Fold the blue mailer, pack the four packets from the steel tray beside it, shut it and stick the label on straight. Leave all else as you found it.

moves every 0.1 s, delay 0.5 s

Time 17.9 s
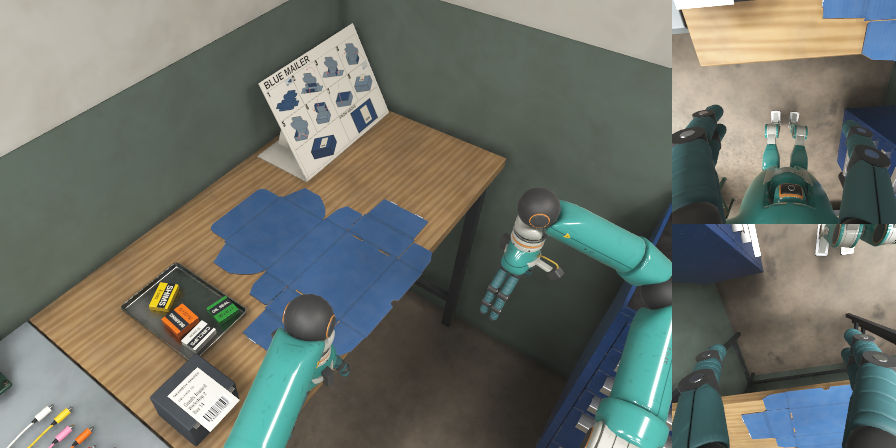C545 R587729428500600500430500428126t500425646i512574647m488574647e651705409 L489722366500600501569500573126t500575645i512426647m488426647e470682296

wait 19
R500497500 L500496500e497505503
R500489499e501488498 L501489500e494507507
R500481499e502477495 L501481500e495505509
R500477500e503470493 L500477499e497500509
R500479500e503468492 L499479500e498498508
R499485500e503470492 L499486501e498499507
Re502480493 Le498505506
hold
hold
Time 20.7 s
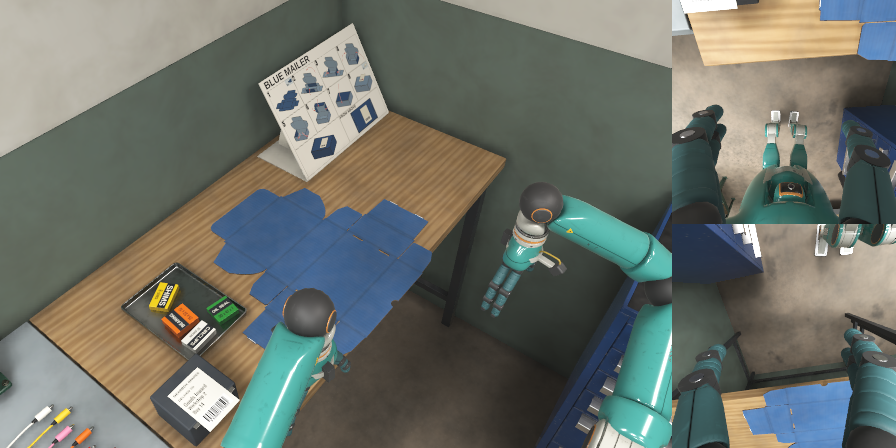C545 R588724428500600500430500428126t500425646i512574647m488574647e652700408 L490718366500600501569500573126t500575645i512426647m488426647e469684298

hold
hold
L500500500
B502498500
B505495500
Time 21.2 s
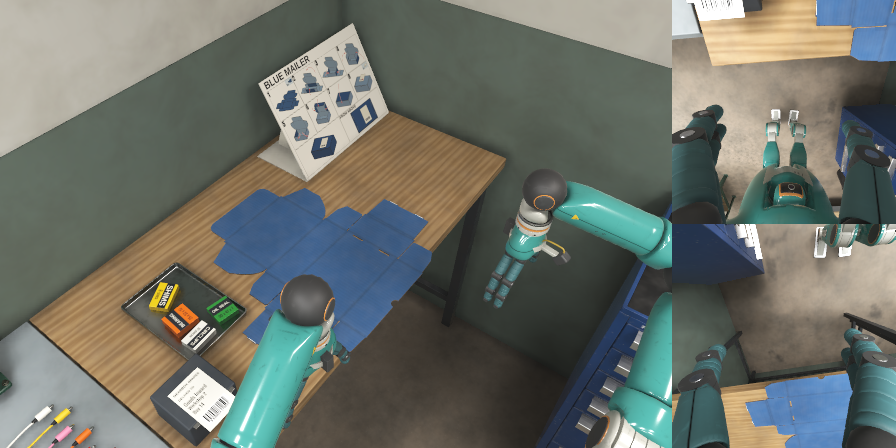C545 R587718428500600499430500429126t500425646i512574647m488574647e653687405 L489712366500600500569500573126t500575645i512426647m488426647e468685301

B508490501
R500501502 B511486501
B515482501
B519478501
B522475502
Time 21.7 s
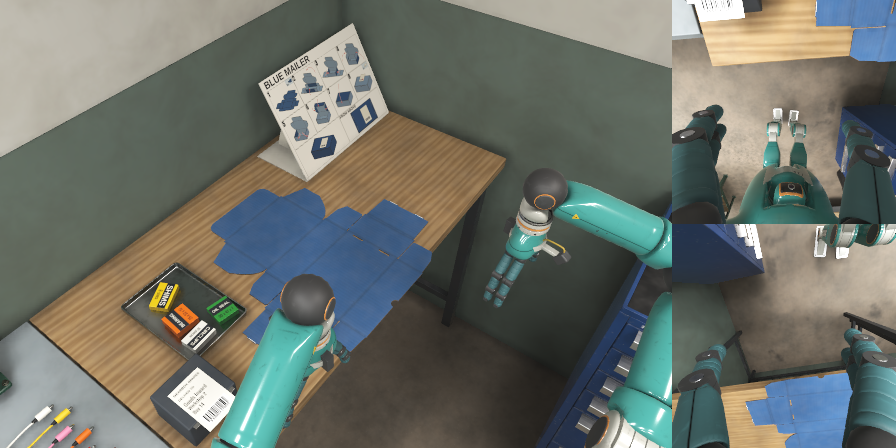C545 R587718429500600500430500429126t500425646i512574647m488574647e653687406 L489711367500600501569500573126t500575645i512426647m488426647e468685303

B524473502
B526470502
B528467502
B529465502
B531463502
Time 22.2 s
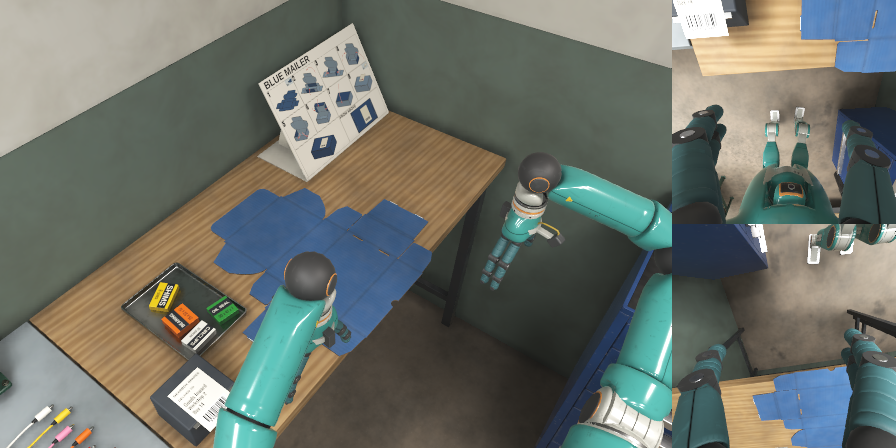C545 R588718441500600500430500428126t500425646i512574647m488574647e653687416 L490711378500600501568500573126t500575645i512426647m488426647e469685312

B532462502
B533461503
B533462503
B533462502
B532463502
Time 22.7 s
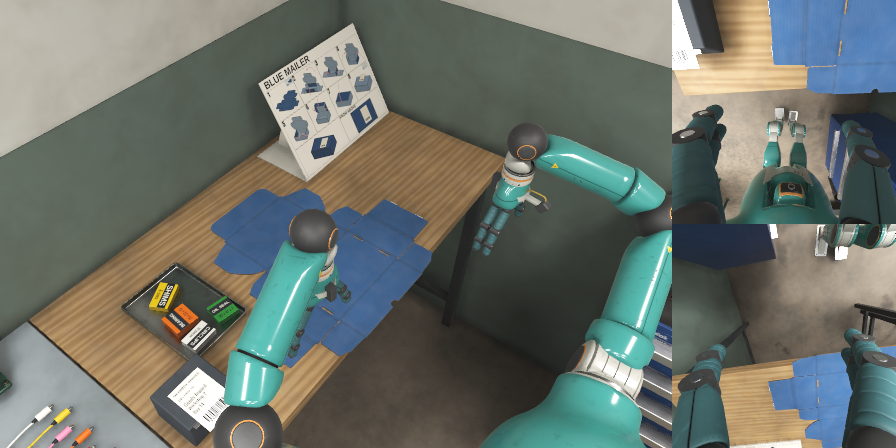C545 R588718466500600500431500428126t500425646i512574647m488574647e653687444 L490711403500600501568500574126t500575645i512426647m488426647e470685338

B530464502
B529466502
B527468502
B525470502
B523473502
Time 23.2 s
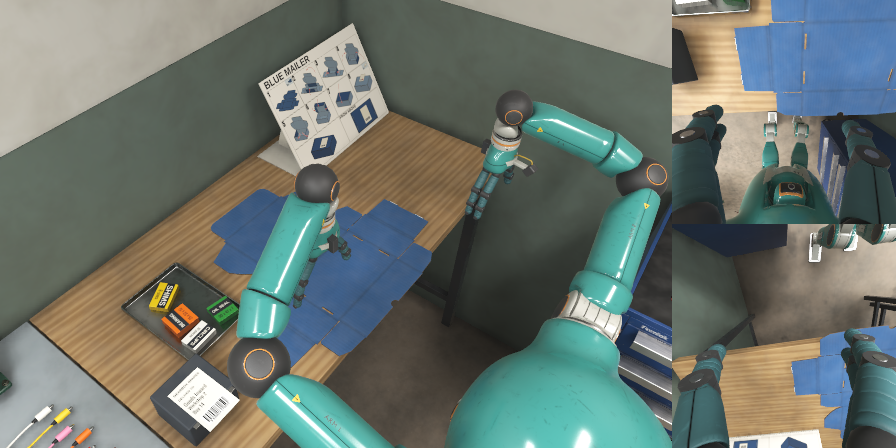C545 R588718491500600500431500427126t500425646i512574647m488574647e653687466 L491711427500600501567500574126t500575645i512426647m488426647e471685359

B520476502
B517480501
B514484501
B511488501
B507492501
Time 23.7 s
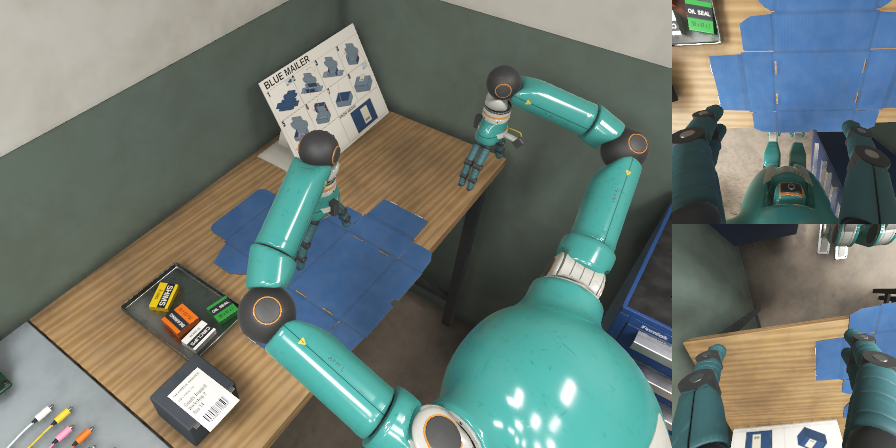C545 R587718514500600500432500427126t500425646i512574647m488574647e653687490 L491711449500600500567500575126t500575645i512426647m488426647e472685382

B504495500
hold
hold
hold
hold
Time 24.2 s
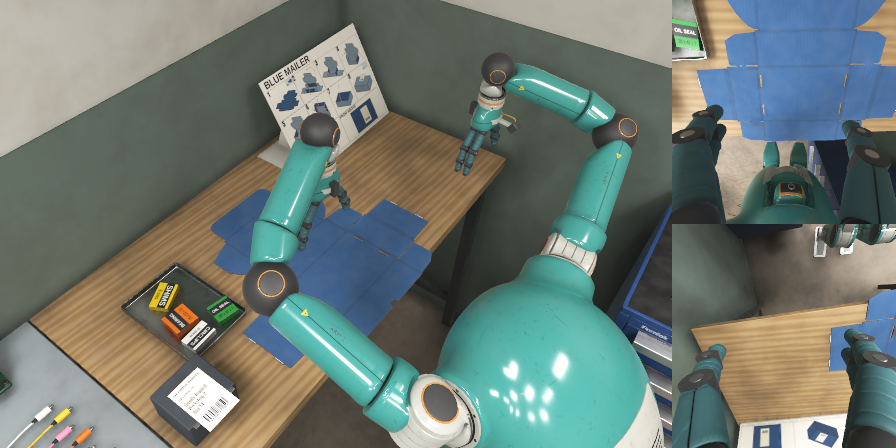C545 R587718527500600500432500426126t500425646i512574647m488574647e653687504 L491711461500600500566500575126t500575645i512426647m488426647e472685395

hold
hold
R498500499499500501500
R494501498498500503500
R489502496496500507500
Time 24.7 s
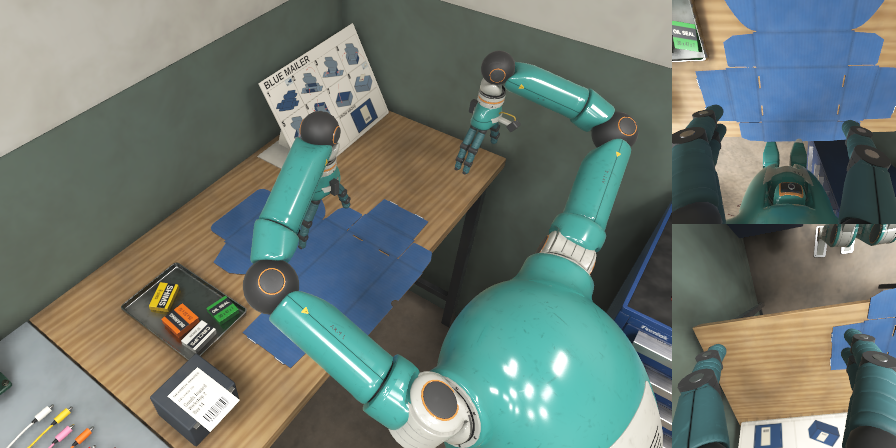C545 R587718527500600500432500426126t500425646i512574647m488574647e653687506 L491711461500600501566500575126t500575645i512426647m488426647e472685396

R484502494494499510500
R478501492492499514500e501507503
R472500490489500517500
R466496487487500520500
R462492486485501522500
R458484486483502525500e499514507
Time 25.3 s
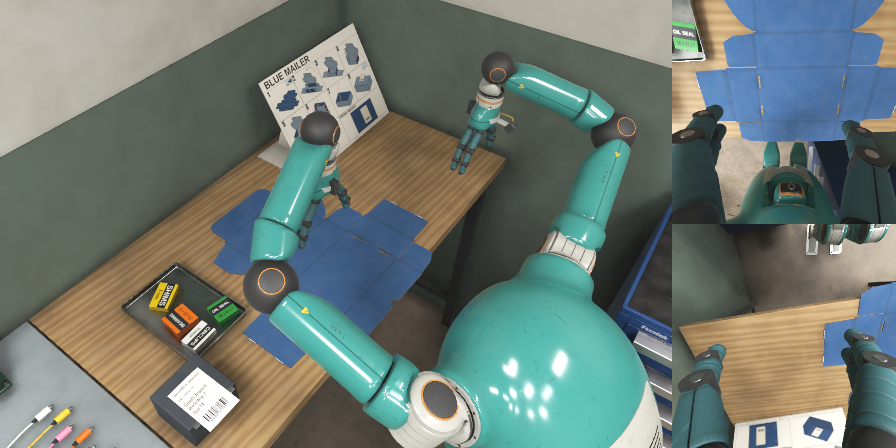C545 R582718526491599494433489426126t500425646i512574647m488574647e653689507 L491711461500600501566500575126t500575645i512426647m488426647e472685396

R455477486480504527500e497516509
R452468488477505529500e495515509
R453461492475507529500e492516510
R454453497473508529500e489516511
R457449504470510528500e488513510
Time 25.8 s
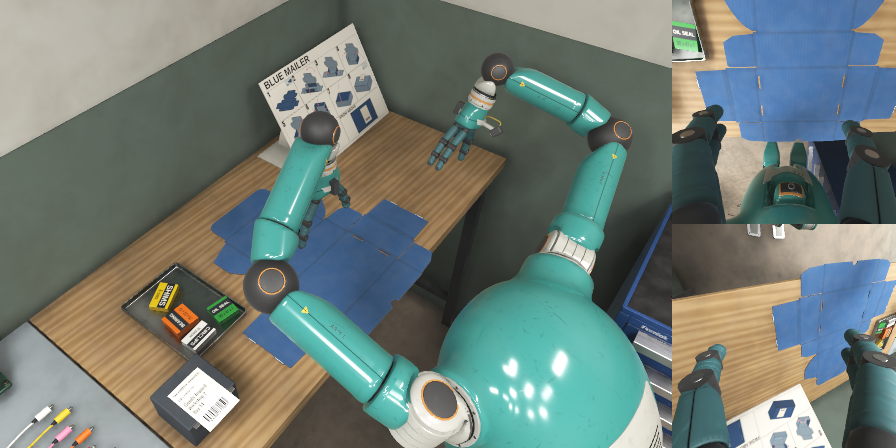C545 R563715518455584471444448436126t500425646i512574647m488574647e653694509 L491711461499600501566500575126t500575645i512426647m488426647e472685396

R459445512467511527500e486512510
R462446521466513524500e483514511
R465450530464514521500e482511510
R467458537462514517500e481509509
R467467542462514513500e478508509
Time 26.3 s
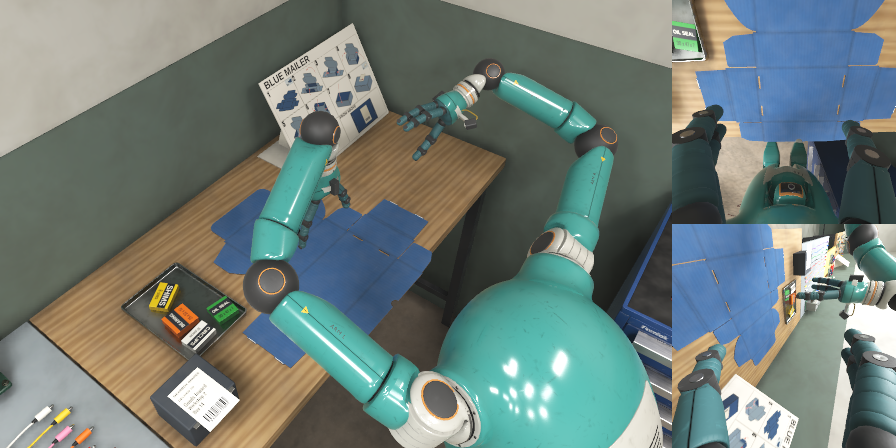C545 R540694514421537452474408472126t500425646i512574647m488574647e650701513 L491711461499600501566500575126t500575645i512426647m488426647e472685396

R466478544462515509500e476505508
R466491544462514504500e476503507
R466503541464513500500e474501506
R466512536466513497500e475498505 Le500499500
R465523530467512493500
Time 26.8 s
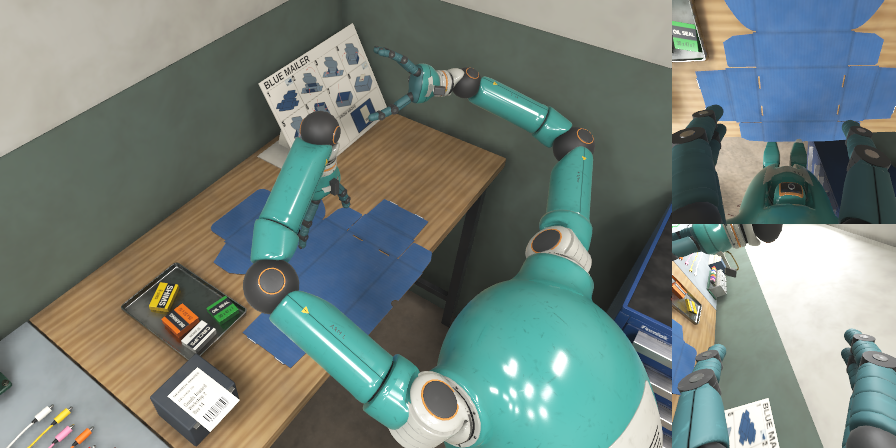C545 R519665532407473475514411544126t500425646i512574647m488574647e638708520 L491711461499600501566500575126t500575645i512426647m488426647e472685396

R467529522469510491500
R470532515472509489500e475495502
R474535508476508487500e477495501
R478535502479507486500e481490499
R483533498481507487500e484488498
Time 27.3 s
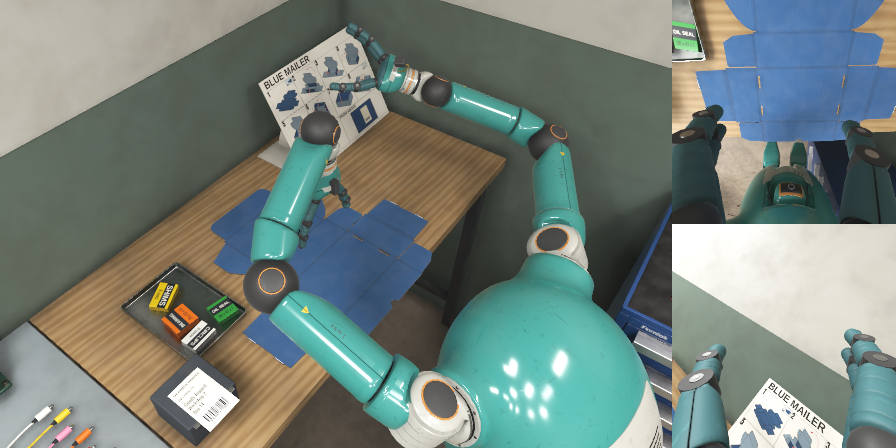C545 R501668553406472518529454584126t500425646i512574647m488574647e624707523 L491711461499600500566500575126t500575645i512426647m488426647e472685396

R487530495484506487500
R490526493487504488500
R493522493489503490500
R495518494492503492500e491492498
R497513495494502494500
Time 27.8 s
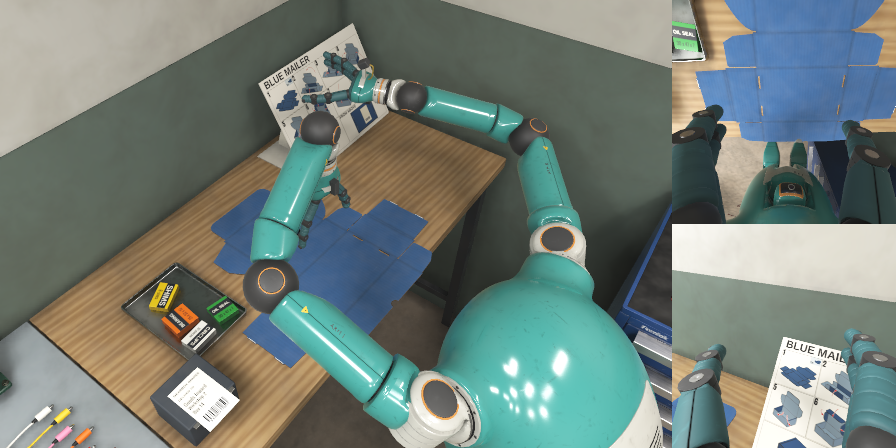C545 R488686558407502536535484592126t500425646i512574647m488574647e614704523 L491712461499600500566500575126t500575645i512426647m488426647e472684396

R498507496496501496500
hold
R500500500
hold
hold
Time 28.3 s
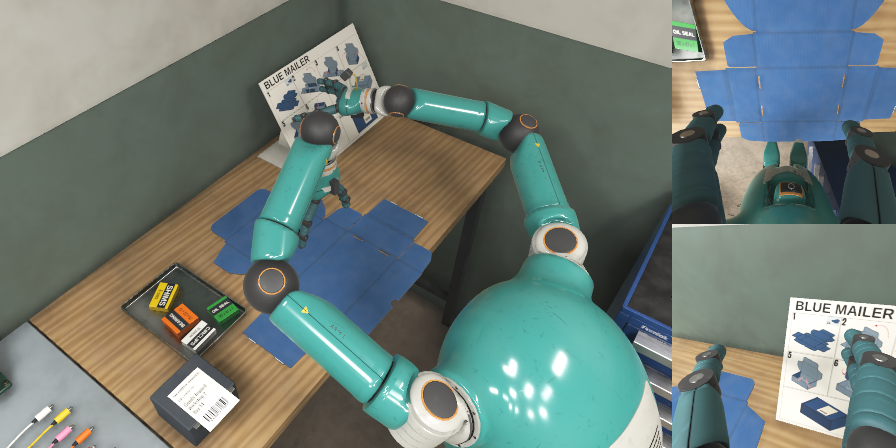C545 R484699554412527539540497592126t500425646i512574647m488574647e607700522 L491711461499600501566500575126t500575645i512426647m488426647e472685396

R500501499499500499500t500501500i500499500m500499500 L502500504501500498500t500499500i500501500m500501500
R498507495497499498500t500509500i500491500m500491500 L512502522504498486500t500491500i500509500m500509500e505497505
R496513491494499497500t500512500i500488500m500488500 L522503541508496474500t500488500i500512500m500512500e508499512
R496517489492499496500t500511500i500489500m500489500 L525497552512494469500t500489500i500511500m500511500e508509517
R496516488491499495500t500508499i500490499m500490499 L524490554515492469500t500492500i500511500m500511500
R497516488492498495500t500507500i500489500m500489500 L522482552517491471500t500493500i500511500m500511500
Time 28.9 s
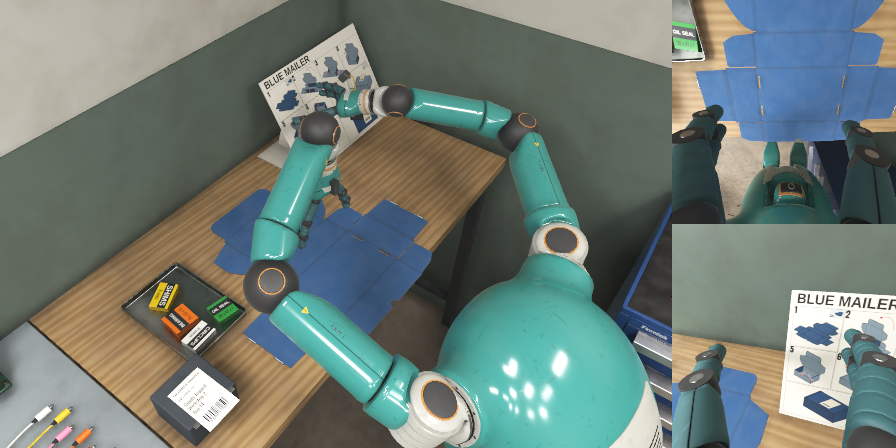C545 R484700554413531539540498591126t500425646i512574647m488574647e606699522 L491711462500600501566500575126t500575645i512426647m488426647e472685397

R497514487492498495500t500506500i500489500m500489500 L519475550519491472500t500494500i500511500m500511500
R498516487492499495500t500506500i500488500m500488500 L515467549520490472500t500494500i500504500m500504500
R498515487492499495500t500507500i500489497m500489497 L509462547520488473500t500494500i500504500m500504500
R499515488492499495500t500508500i500489492m500489492 L502457544520486474500t500493500i500503500m500503500
R499514488492499495500t500508500i500487486m500487486 L495455540519485474500t500496500i500507500m500507500
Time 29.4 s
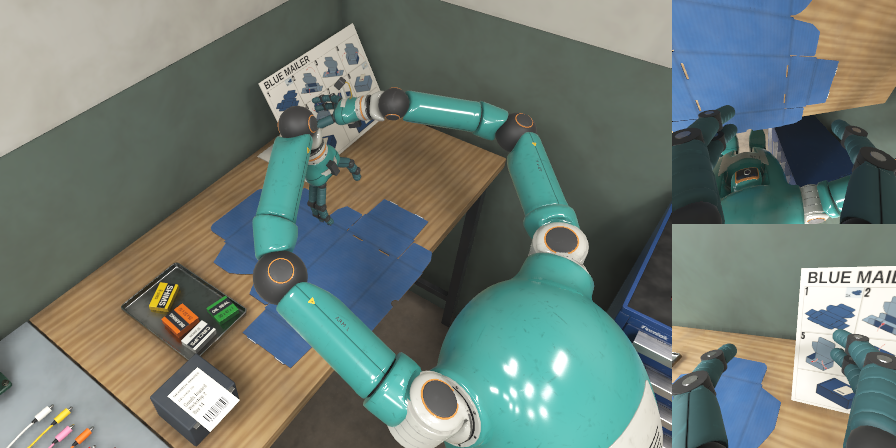C545 R483707549415540534539506592104t500438646i512560647m488560647e604699522 L502710482539590518552462576105t500562646i512440647m488440647e476688404

R500515487492499494500t500509497i500488487m500488487 L487452537519484475500t500501500i500502500m500502500
R500515486492499494500t500509494i500491491m500491491 L479453535518482475500t500499500
R501514487493499494500t500509490i500497496m500497496 L473453531516481476500t500488500i500509500m500509500
R502514487493499494500t500511487i500498499m500498499 L466456528515480476500t500497500i500499500m500499500
R502514487493499494500t500511489 L458460523513478475500
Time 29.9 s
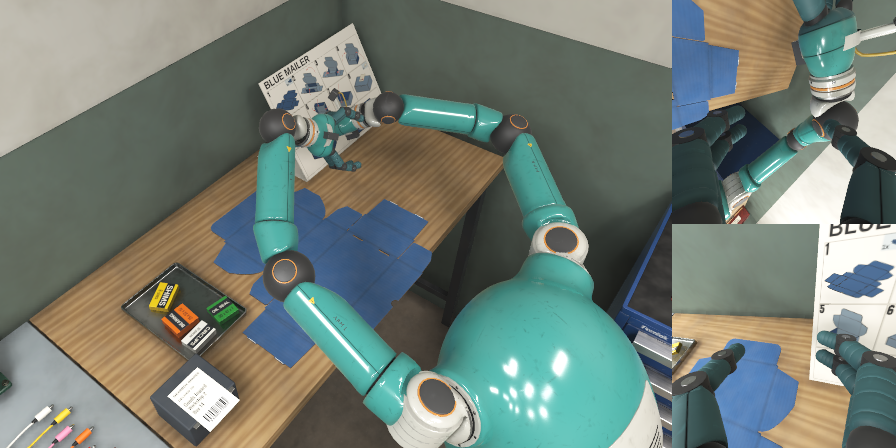C545 R482715542418552525538516591076t500448646i512542644m488542644e602700522 L509691509567549555508421561085t500552646i512450647m488450647e478696410

R502514487493500493500t500507498i500497499m500497499e495497498 L451467518511477475500
R503514488493500493500t500505504i500492498m500492498 L445473514509476475500t500502499
R505513489494500493500t500496503i500499500m500499500 L444480511507477476500
R506512490495500493500t500499497i500502501m500502501 L446486507504478478500
R505512491496500493500t500500495 L450496505502479479500
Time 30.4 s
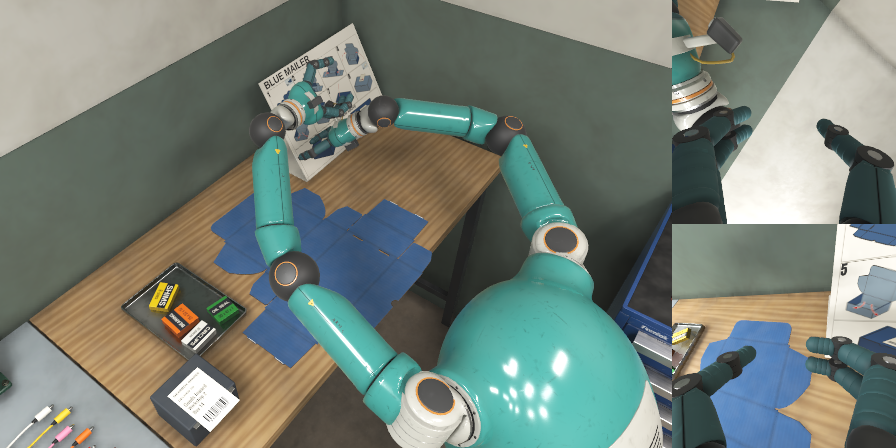C545 R482723534424563515538525589049t500463636i512529631m488529631e599701521 L496664527555498584455415527071t500545646i512457647m488457647e480700414

R504510493497500494500t500502496 L457500501501482482500
R504507495498500495500t500503498i500496498m500496498 L468504499499487486500
R504506497498501496500t500501500i500501500m500501500 L474507498498490489500
R504505498498501497500t500501500i500501500m500501500 L476510498498491490500
R504505498499500496500i500502501m500502501 L476511498497490490500e507480497
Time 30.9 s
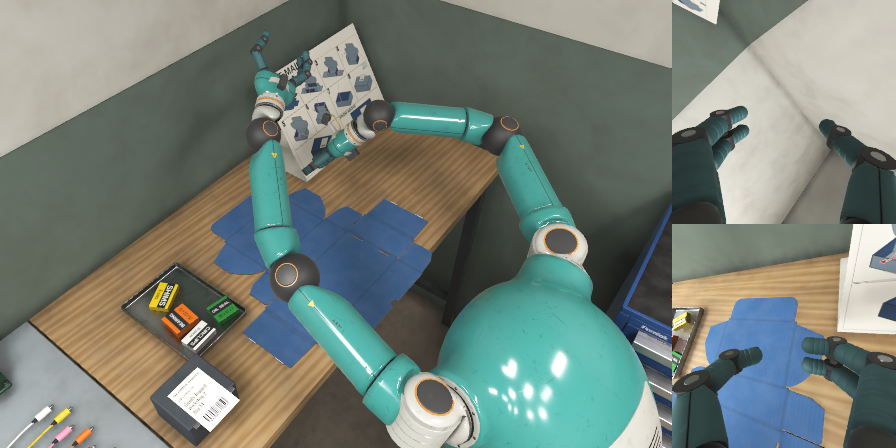C545 R484731528433574507542530586041t500468633i512526630m488526630e597701521 L467651534509470595419442489079t500549645i512452647m488452647e480701414

R504505498499500496500 L476513497496490488500e510478499
R504506497499501496500 L474517496495489486500e515477501
R506508498499501495500 L471520495495488486500
R506505498499501495500 L472518494495487486500
R505505499500501495500 L479518494495489487500
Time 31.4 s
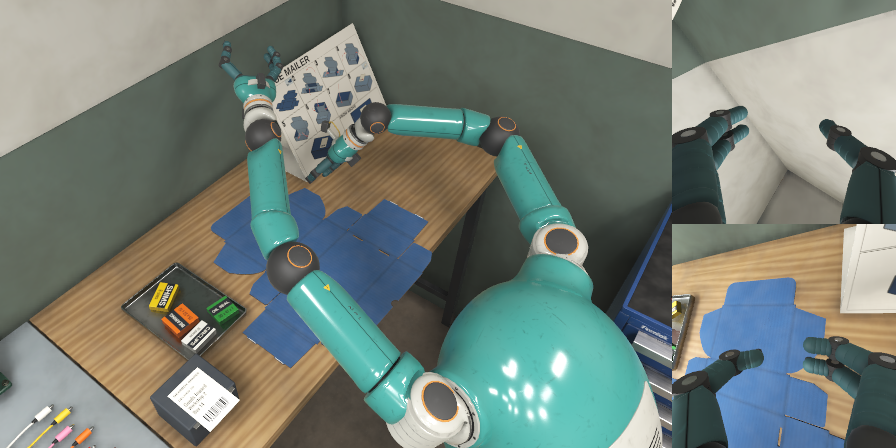C545 R487735525439579504545530584039t500471630i512527630m488527630e595701521 L449653533478472593412464468079t500549645i512452647m488452647e481687409

R505504500500500496500 L487517493495492490500
R505504500500500497500 L490519492495494491500
R504504500500501497500 L490519492495494491500
R504503500500501497500 L490518493495494491500
R504503501500501497500 L491519493495494490500
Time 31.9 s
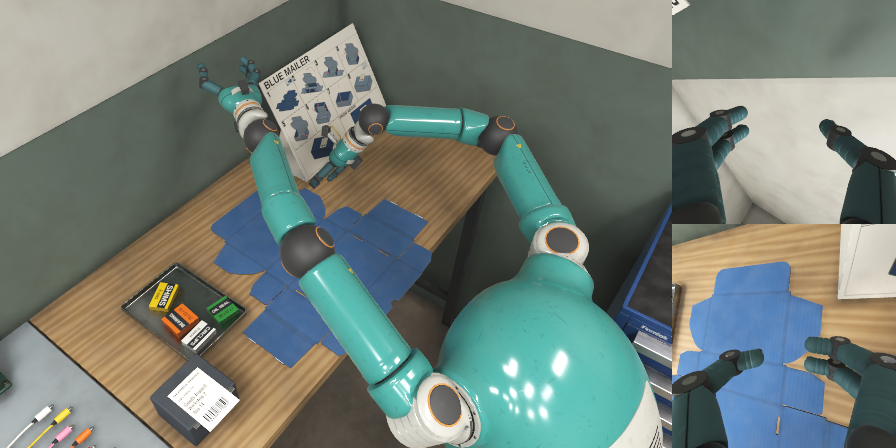C545 R490739524447585503549527583040t500471630i512528631m488528631e594700520 L433663531452488587414484451079t500549645i512452647m488452647e491676411

R503505502500501496500 L490526490493492487500e493503497
R502507503500501495500 L489533488490490485500e487509496
R502507504500501495500 L489537486489490483500e483514498
R499507505499500496500 L496544481485491479500e485512496
R496508505498500497500 L506552475481492476500e488507495
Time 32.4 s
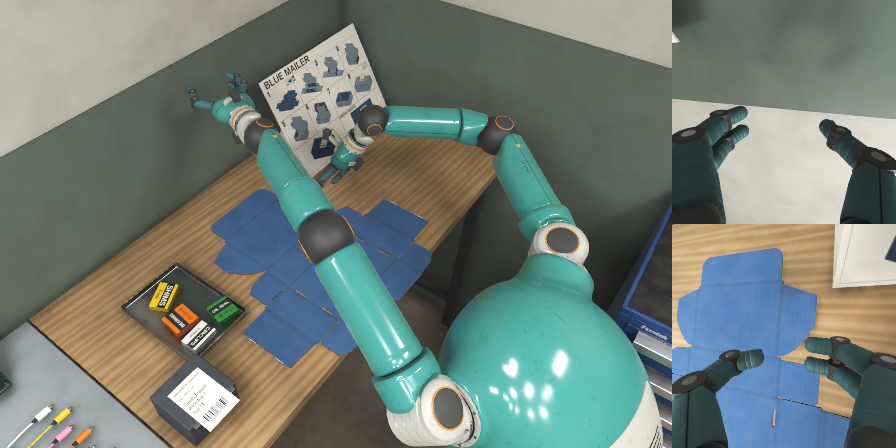C545 R492740524452587504551525582040t500471630i512528631m488528631e594700520 L428671527443502582418492443079t500549645i512452647m488452647e495673413

R493509506498500497500 L514554471479493475500e493505498
R492509507498500497500 L517553469478493474500
R491511507498500497500 L526548467477495474500
R490510508498500498500 L535541464476498474500
R490510508498500498500 L539536463476500475500
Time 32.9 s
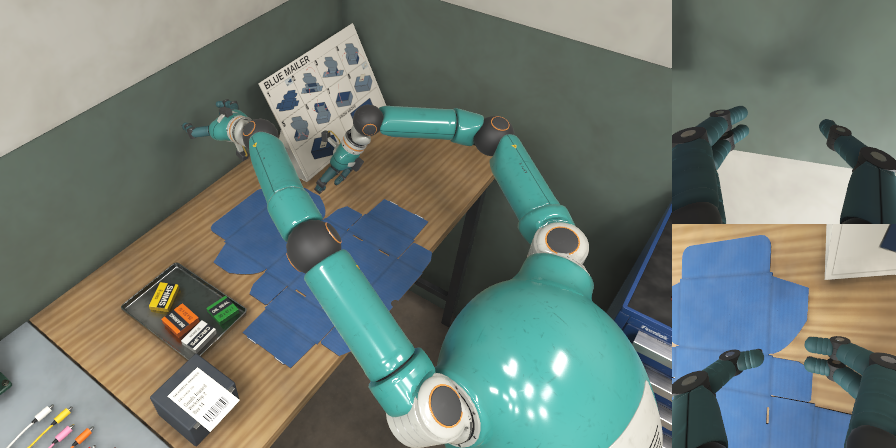C545 R493744526459591503554521581040t500471630i512528631m488528631e590700519 L423693518436540566429505429079t500549645i512452647m488452647e488678410

R491510507498500497500 L539535464478501476500
R491510507498500497500 L527543475484501483500e494510499
R490511508498500497500 L511551488e488510496
R490511508498501497500 L502557497497499498500e487516495
R491510507499501497500 L499556499e488518497
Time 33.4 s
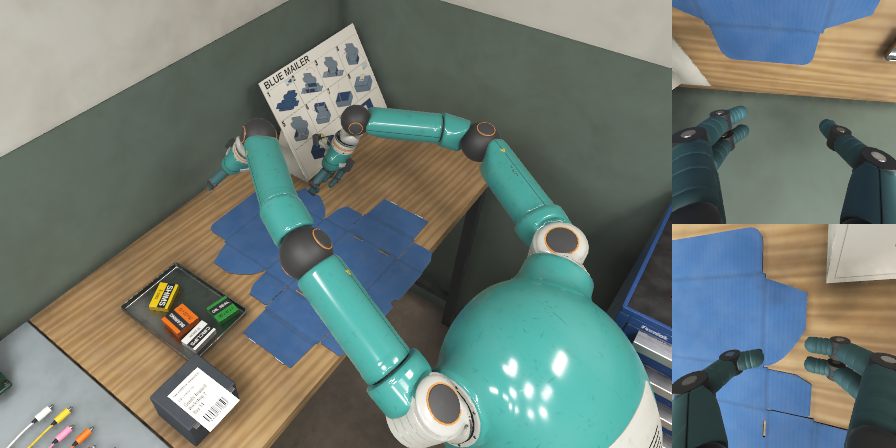C545 R489749530464593499555522581040t500471630i512528631m488528631e581704517 L438720500463586535438505422079t500549645i512452647m488452647e486682411

R494506505499500498500 L500538500
R498503502 L500514500
L500501500
hold
hold
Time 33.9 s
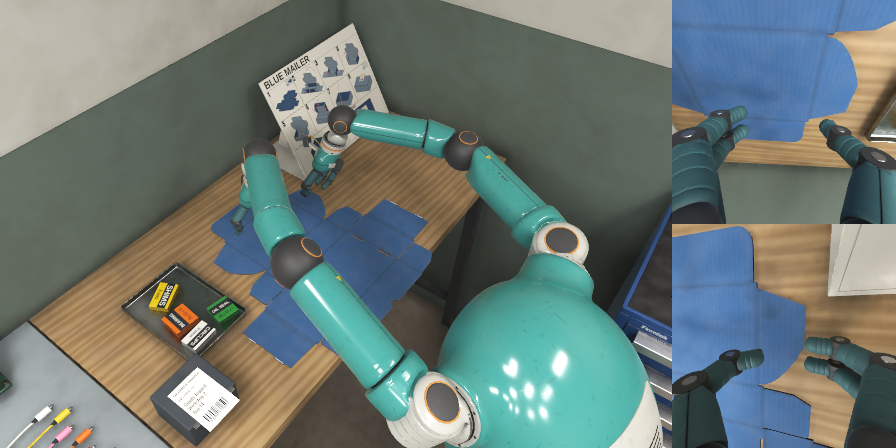C545 R484755533469595496557522579040t500471630i512528631m488528631e571707512 L448746491482597518438503422079t500549645i512452647m488452647e480689410

R500504502498500497500 L499504500
R500509504496501494500 L500509499
R499511503495500494500 L500513499
R499510501496500495500 L500513499
R500509500497500496500 L500512500
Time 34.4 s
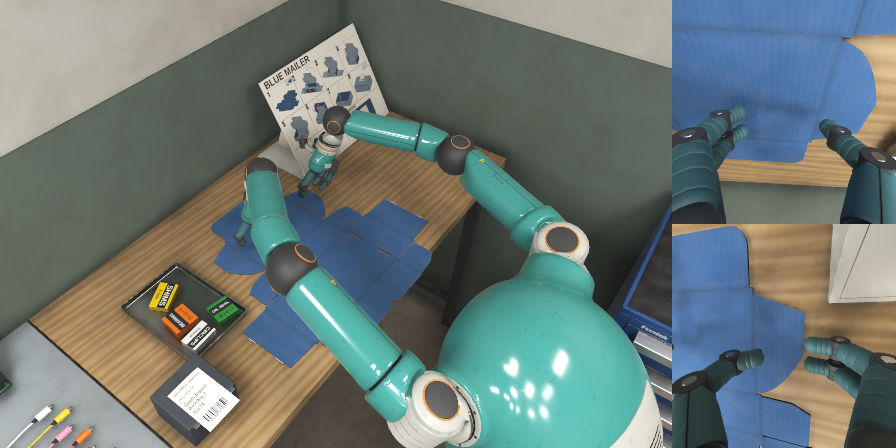C545 R483756534470595495557522579040t500471630i512528631m488528631e569707511 L448752491482597518438503421079t500549645i512452647m488452647e480690409

R500509500498500497500 L500512500
R500507501 L499513499i500499500
hold
Lt500501501
Rm500503502
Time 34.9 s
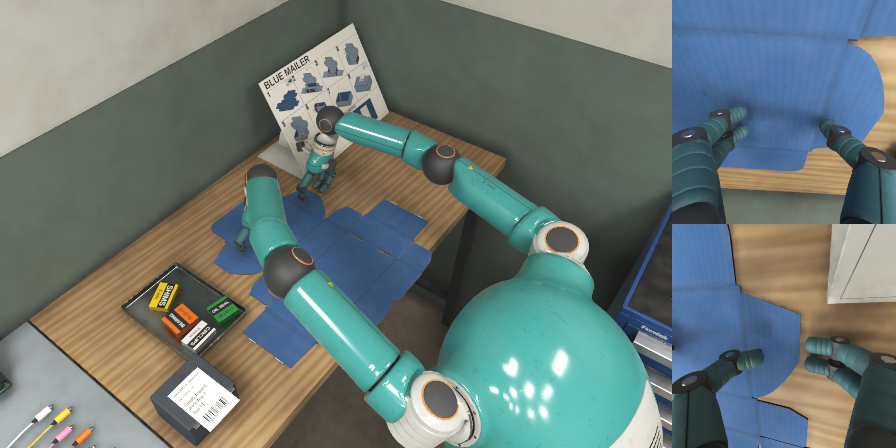C545 R483760535478597489559523578040t500471630i512528631m488528631e559710504 L447757491482597518438503421079t500549645i512452647m488452647e478692409

Rm500503503
R497504499m500504503 L500513500
R495504497 Lt500502501i500499502
R494503495m500504503 L500513501
R493503494m500502503
